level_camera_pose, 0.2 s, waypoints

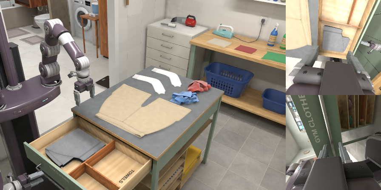R -528 1174 983, 65 25 72, -16 97 -18, 36. L -291 790 1210, 0 100 0, -61 0 -79, 94. Base. Camera 1911, 2 52 85, 100 -4 0
R368794496565525572484597482036 L427698552500600500439500421094 B500500500

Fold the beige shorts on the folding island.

R367793494565524572484597482036
